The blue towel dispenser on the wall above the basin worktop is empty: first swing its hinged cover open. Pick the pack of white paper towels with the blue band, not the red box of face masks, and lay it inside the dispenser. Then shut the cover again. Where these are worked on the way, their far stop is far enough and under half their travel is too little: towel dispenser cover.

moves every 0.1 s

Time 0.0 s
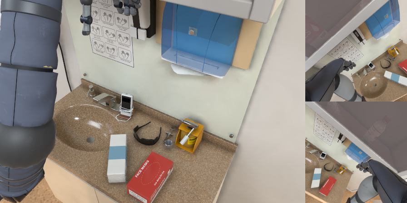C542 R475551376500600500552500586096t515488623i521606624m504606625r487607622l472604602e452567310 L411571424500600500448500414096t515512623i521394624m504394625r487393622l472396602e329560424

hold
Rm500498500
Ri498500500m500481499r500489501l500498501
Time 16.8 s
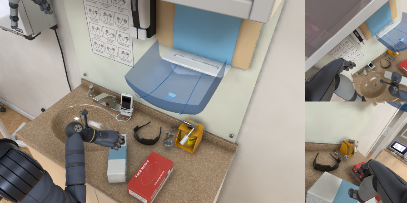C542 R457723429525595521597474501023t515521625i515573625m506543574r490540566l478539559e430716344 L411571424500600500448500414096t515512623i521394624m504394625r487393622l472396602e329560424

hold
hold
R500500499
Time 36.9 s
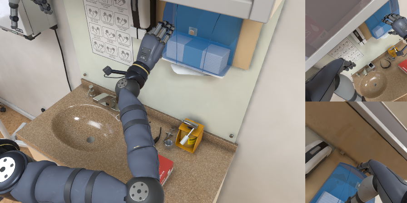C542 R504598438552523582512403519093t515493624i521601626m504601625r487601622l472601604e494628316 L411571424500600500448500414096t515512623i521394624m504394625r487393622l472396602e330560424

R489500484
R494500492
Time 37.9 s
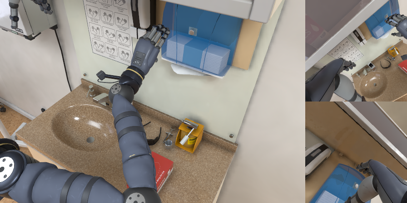C542 R501598433552523582512403519093t515493624i521601626m504601625r487601622l472601604e493628312 L411571424500600500448500414096t515512623i521394624m504394625r487393622l472396602e329560424

hold
hold
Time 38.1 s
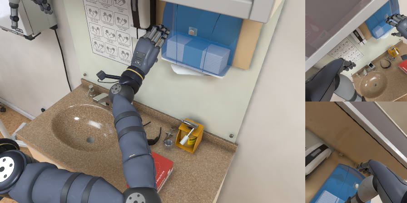C542 R501599433552523582512403519093t515493624i521601626m504601625r487601622l472601604e493628312 L411571424500600500448500414096t515512623i521394624m504394625r487393622l472396602e329560424

hold
hold
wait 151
done
